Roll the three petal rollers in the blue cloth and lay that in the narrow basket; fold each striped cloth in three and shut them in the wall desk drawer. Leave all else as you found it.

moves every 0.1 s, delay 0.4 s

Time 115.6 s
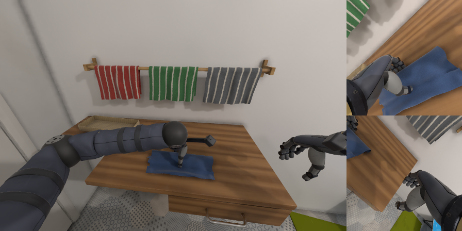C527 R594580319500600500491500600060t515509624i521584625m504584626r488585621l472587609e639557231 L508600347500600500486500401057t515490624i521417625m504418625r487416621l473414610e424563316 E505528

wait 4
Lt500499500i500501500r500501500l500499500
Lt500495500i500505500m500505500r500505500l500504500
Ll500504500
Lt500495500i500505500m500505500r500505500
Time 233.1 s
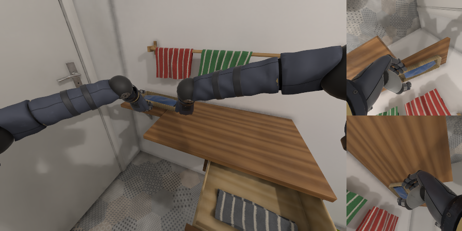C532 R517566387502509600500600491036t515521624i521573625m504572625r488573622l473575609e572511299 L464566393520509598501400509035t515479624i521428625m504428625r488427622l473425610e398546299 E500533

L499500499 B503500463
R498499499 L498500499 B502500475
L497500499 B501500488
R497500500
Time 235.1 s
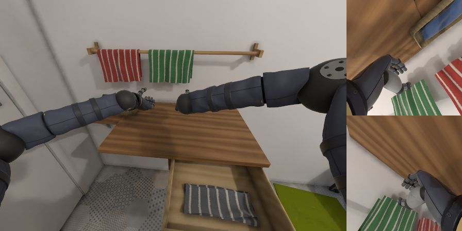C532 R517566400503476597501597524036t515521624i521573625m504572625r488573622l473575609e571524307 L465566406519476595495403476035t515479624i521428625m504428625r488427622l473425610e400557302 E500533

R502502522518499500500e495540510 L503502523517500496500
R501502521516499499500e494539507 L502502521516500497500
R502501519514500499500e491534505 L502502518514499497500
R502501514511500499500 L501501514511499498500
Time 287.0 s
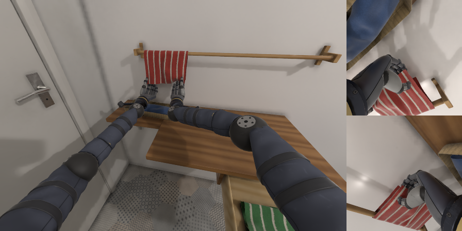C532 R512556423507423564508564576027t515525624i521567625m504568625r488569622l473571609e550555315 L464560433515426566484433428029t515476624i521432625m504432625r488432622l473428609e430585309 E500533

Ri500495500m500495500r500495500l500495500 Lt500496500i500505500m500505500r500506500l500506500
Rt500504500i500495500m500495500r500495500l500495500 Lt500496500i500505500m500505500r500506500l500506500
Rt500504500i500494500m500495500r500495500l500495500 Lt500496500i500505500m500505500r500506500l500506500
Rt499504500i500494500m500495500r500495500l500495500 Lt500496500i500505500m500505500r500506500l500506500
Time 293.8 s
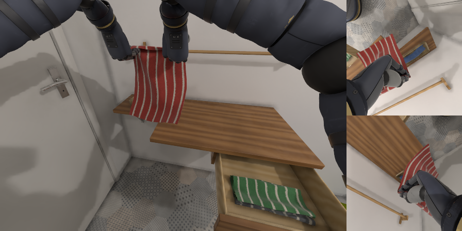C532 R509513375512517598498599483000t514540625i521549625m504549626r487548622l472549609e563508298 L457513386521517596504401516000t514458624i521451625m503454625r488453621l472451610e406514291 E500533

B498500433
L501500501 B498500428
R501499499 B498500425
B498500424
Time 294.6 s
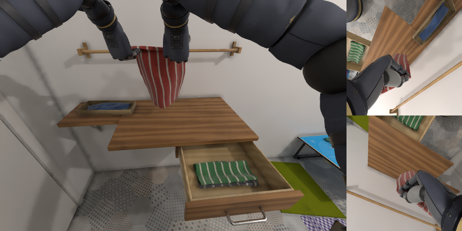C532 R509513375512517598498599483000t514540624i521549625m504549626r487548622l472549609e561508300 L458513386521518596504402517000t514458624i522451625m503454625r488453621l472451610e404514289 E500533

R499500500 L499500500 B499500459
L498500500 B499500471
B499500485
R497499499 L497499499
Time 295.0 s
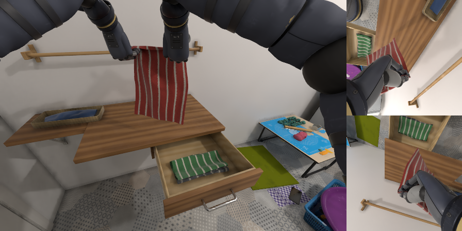C532 R509513375512517598498599483000t514540624i521549625m504549626r487548622l472549609e563508299 L458513386521518596504402517000t514458624i522451625m503454625r488453621l472451610e406514292 E500533

L497500499
R499500500
hold
hold
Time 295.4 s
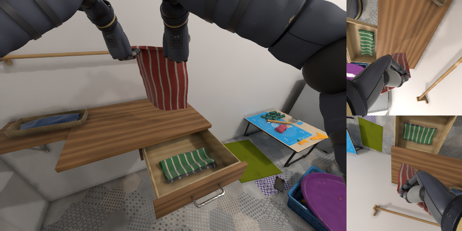C532 R509512375512517598498598483000t514540624i521549625m504549626r487548622l472549609e563508299 L458513386521518596504402517000t514458624i522451625m503454625r488453621l472451610e406514292 E500533

hold
hold
hold
hold
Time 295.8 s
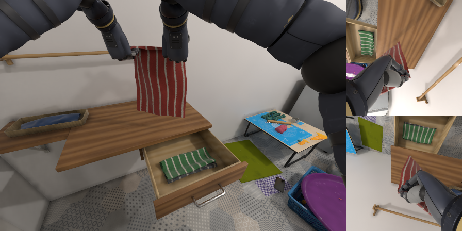C532 R509513375512517598498599483000t514540624i521549625m504549626r487548622l472549609e563508299 L457513386521518596504402517000t514458624i522451625m503454625r488453621l472451610e406514291 E500533

hold
hold
hold
hold
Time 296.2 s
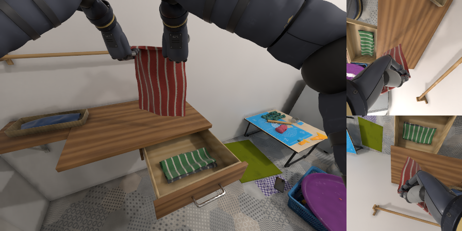C532 R509513375512517598498599483000t514540624i521549625m504549626r487548622l472549609e563508299 L457513386521518596504402517000t514458624i522451625m503454625r488453621l472451610e406514291 E500533

hold
hold
hold
hold
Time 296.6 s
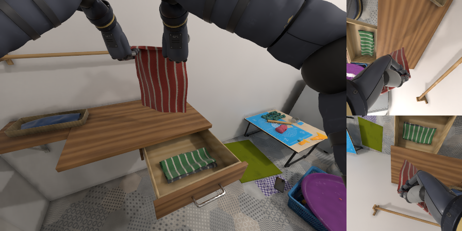C532 R509513375512517598498599483000t514540624i521549625m504549626r487548622l472549609e563508299 L457513386521518596504402517000t514458624i522451625m503454625r488453621l472451610e406514291 E500533

hold
hold
hold
hold
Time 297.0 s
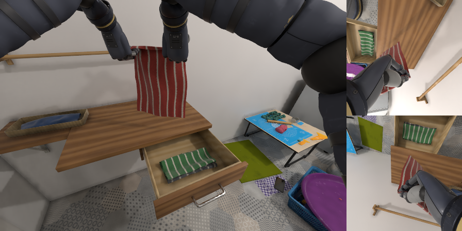C532 R509513375512517598498599483000t514540624i521549625m504549626r487548622l472549609e563508299 L457513386521518596504402517000t514458624i522451625m503454625r488453621l472451610e406514291 E500533

hold
hold
hold
hold
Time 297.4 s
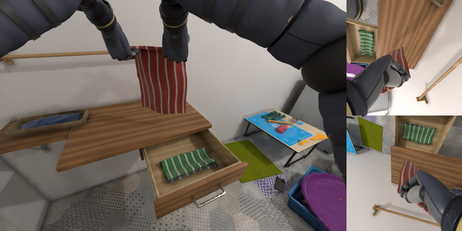C532 R509513375512517598498599483000t514540624i521549625m504549626r487548622l472549609e563508299 L457513386521518596504402517000t514458624i522451625m503454625r488453621l472451610e406514291 E500533

hold
hold
hold
hold
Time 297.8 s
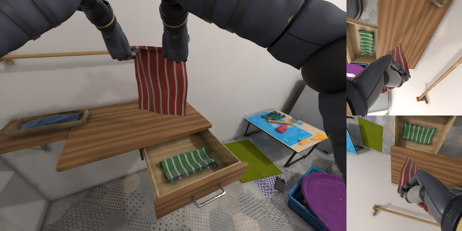C532 R509513375512517598498599483000t514540624i521549625m504549626r487548622l472549609e563508299 L457513386521518596504402517000t514458624i522451625m503454625r488453621l472451610e406514291 E500533

hold
hold
hold
hold
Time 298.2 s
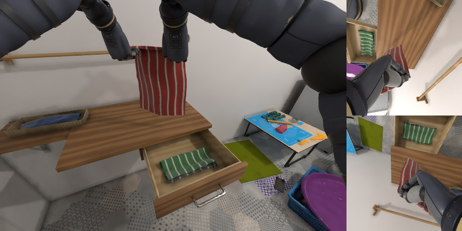C532 R509513375512517598498599483000t514540624i521549625m504549626r487548622l472549609e563508299 L457513386521518596504402517000t514458624i522451625m503454625r488453621l472451610e406514291 E500533

hold
hold
hold
hold
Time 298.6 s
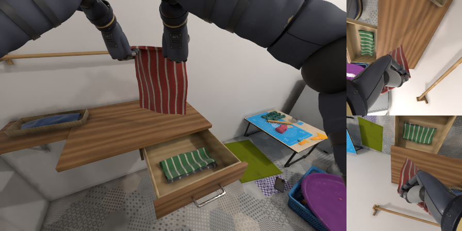C532 R509513375512517598498599483000t514540624i521549625m504549626r487548622l472549609e563508299 L457513386521518596504402517000t514458624i522451625m503454625r488453621l472451610e406514291 E500533

hold
hold
hold
hold
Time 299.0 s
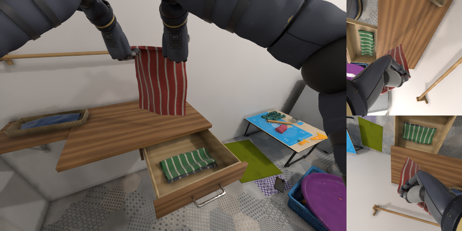C532 R509513375512517598498599483000t514540624i521549625m504549626r487548622l472549609e563508299 L457513386521518596504402517000t514458624i522451625m503454625r488453621l472451610e406514291 E500533

hold
hold
hold
hold
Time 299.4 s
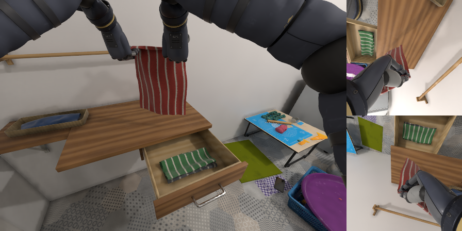C532 R509513375512517598498599483000t514540624i521549625m504549626r487548622l472549609e563508299 L457513386521518596504402517000t514458624i522451625m503454625r488453621l472451610e406514291 E500533

hold
hold
hold
hold
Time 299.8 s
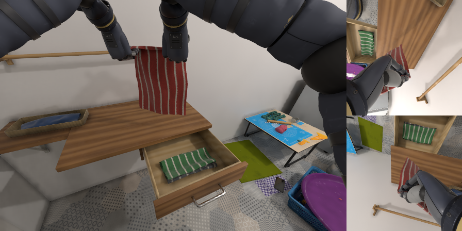C532 R509513375512517598498599483000t514540624i521549625m504549626r487548622l472549609e563508299 L457513386521518596504402517000t514458624i522451625m503454625r488453621l472451610e406514291 E500533

R503501499499498500500 L503500496500499500500
R508502497499496500500 L507501491499497500500
R513502496498495500500 L511502487498496500500
R516503495498494500500 L514503484498495500500
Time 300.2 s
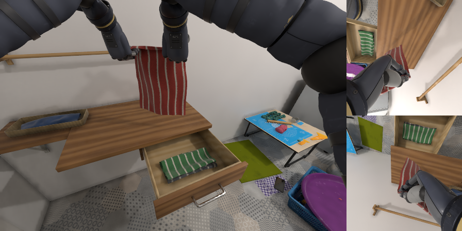C532 R509513375512517598498599483000t514540624i521549625m504549626r487548622l472549609e563508299 L457513386521518596504402517000t514458624i522451625m503454625r488453621l472451610e406514291 E500533

R516503496497493500500 L515503483498494500500
R516503496497493500500 L514503484498494500500
R516504496497493500500 L514503484498494500500
R516504496498493500500 L514503483497494500500
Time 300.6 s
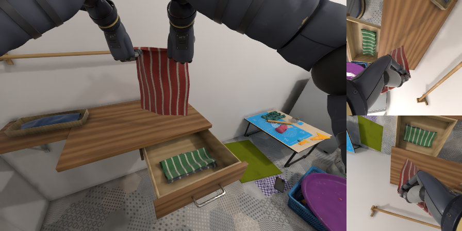C532 R513514373505520598499598480000t514540624i521549625m504549626r487548622l472549609e570510299 L461514381515520597503402519000t514458624i522451625m503454625r488453621l472451610e407512291 E500533

R516504496498493499500 L514503483497494500500
R516503495497492499500 L514503483498495500500e509491497
R516503495497492500500 L514503484498495500500e510490497
R516504496497493500500 L514503484497494500500
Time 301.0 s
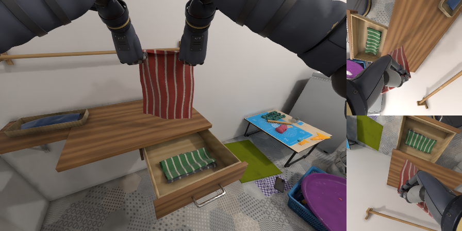C532 R519515372496523597501597477000t514540624i521549625m504549626r487548622l472549609e578512298 L466515375508522597501402522000t514458624i522451625m503454625r488453621l472451610e409510290 E500533

R516505497497493500500 L514503484497494500500
R515506497497493499500 L514503484498494500500
R514507497496493499500 L513503483498494500500
R514508497496494499500 L513503483498494500500
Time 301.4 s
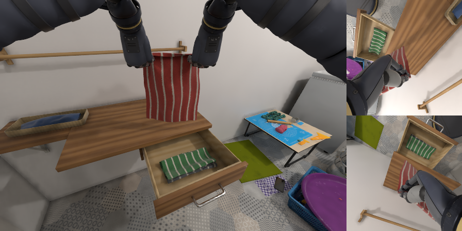C532 R526517370484527595505596473000t513540624i521549625m504549626r487548622l472549609e588516296 L473517367498526597499403526000t514458624i522451625m503454625r488453621l472451610e414506290 E500533

R513510498495494499500e512505496 L513504484497494499500
R511511499495495499500 L513505485497494499500
R509512500495496499500 L512508486496495499500
R507514500494496498500 L511511487495495499500
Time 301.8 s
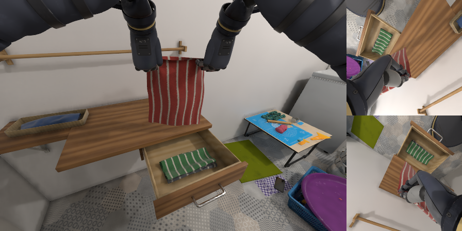C532 R532521368475532591509595469000t513540624i521549625m504549626r487548622l472549609e595519295 L479518359490529595497404529000t514458624i522451625m503453626r488453621l472451610e420503290 E500533

R505514501494497498500 L510515490493495499500
R503515502494498498500 L508517492492496499500
R502515502494498498500 L506519495492497498500e506503504
R501515502494498498500 L504519497493497498500
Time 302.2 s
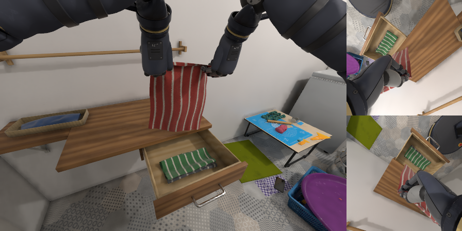C532 R535526368470539587513592464000t513540624i521549625m504549626r487548622l472549609e597521295 L483521354484533593494406533000t514458624i522451625m503453626r488453621l472451610e423502290 E500533

R500515502494498498500 L503519498492497498500
R500515502495499498500 L503520498492498498500
R501513502495499498500 L503519499493498498500
R501512501495498498500 L502516499493498498500
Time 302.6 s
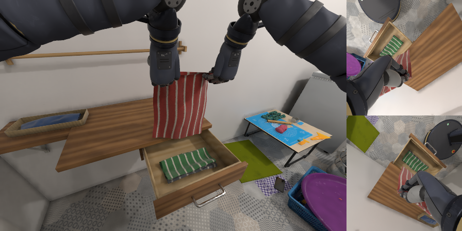C532 R536533368468548582517588455000t513540624i521549625m504549626r487548622l472549609e597524296 L487530350479545587489410543000t514458624i522451625m503453626r488453621l472451610e428503292 E500533

R500509500496499498500 L501512499495498499500
R500506501498499499500 L501509499496499499500
R500503500 L501505499
hold
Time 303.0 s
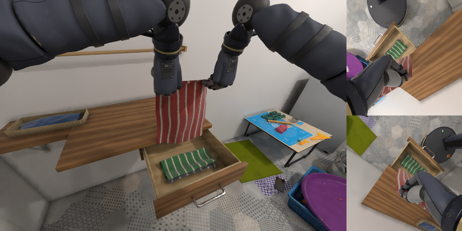C532 R537538369468554577520584450000t513540624i521549625m504549626r487548622l472549609e596525298 L488538350478553582486415552000t514458624i522451625m503453626r488453621l472451610e428506295 E500533

hold
hold
hold
hold
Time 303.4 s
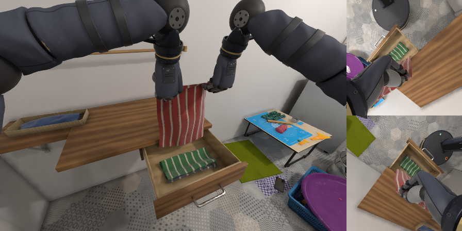C532 R537541369467557575522582448000t513540624i521549625m504549626r487548622l472549609e595526298 L488541349477558579484418555000t514458624i522451625m503453625r488453621l472451610e429508297 E500533

hold
hold
hold
hold
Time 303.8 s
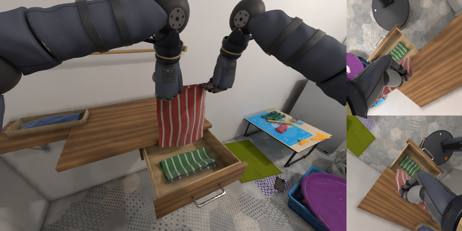C532 R537541369467557576522582448000t513540624i521549625m504549626r487548622l472549609e595526298 L488541349477558579484418555000t514458624i522451625m503453625r488453621l472451610e429508297 E500533

hold
hold
R500503500499500499500 L500503500
R500507500 L499507499499500500500
R499511500498500499500e501501500 L499511499498500499500
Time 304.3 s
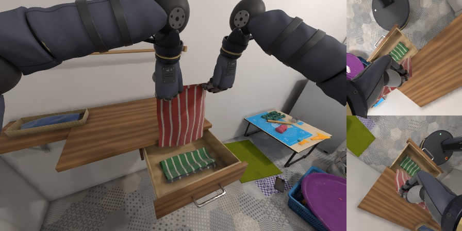C532 R537541369467557576522582448000t513540624i521549625m504549626r487548622l472549609e595526298 L488541349477557579484418555000t514458624i522451625m503453625r488453621l472451610e429508297 E500533

R499513499 L499513499498500499500
R499514498498500499500 L499514499498500499500
R500515497497500499500 L500514498498500499500
R501513496 L501514496497500500500e498503501
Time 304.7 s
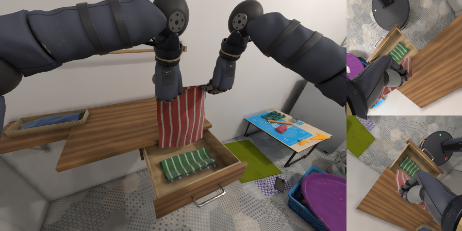C532 R537543369468558575523581447000t513540624i521549625m504549626r487548622l472549609e595527299 L488543349477558578484419556000t514458624i522451625m503454625r488453621l472451610e428509297 E500533

R502512494498500500500 L502513494
R503511492 L503510492499500499500
R504510490498500499500 L504510490499500499500
R504509490 L504509490498500499500
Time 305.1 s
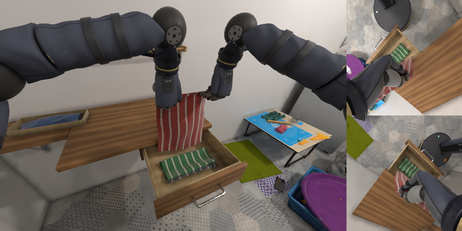C532 R537550368469561573524579444000t513540624i521549625m504549626r487548622l472549609e596529299 L488549348478561576483421558000t514458624i522451625m503454625r488453621l472451610e427512299 E500533

R504509490 L505509489
R505509490498500500500 L505509489498500500500
R505509489498500499500 L505509489498500500500
R505509489498500499500 L504509490498500499500
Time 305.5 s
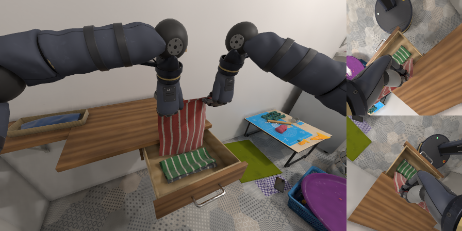C532 R538554364469563572525578442000t513540624i521549625m504549626r487548622l472549609e599531298 L489554345479562575483422560000t514458624i522451625m503454625r488453621l472451610e426513299 E500533

R504509489498500499500 L503509490498500499500
R504509490 L504509490
R504509490499500500500 L504510490499500500500
R504510490499500500500e508502494 L504510490
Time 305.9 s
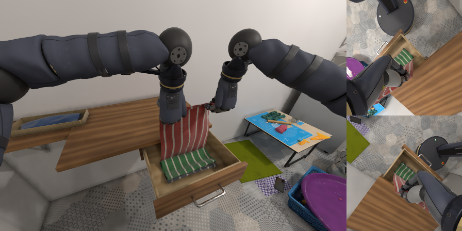C532 R540558360470564571525577441000t513540624i521549625m504549626r487548622l472549609e603533297 L491558340479564574483423562000t514458624i522451625m503454625r488453621l472451610e426514300 E500533

R504510491 L504510490e501499500
R504510491 L504510491499500499500e502499500
R504510490499500499500 L504510491
R505511490 L504511490
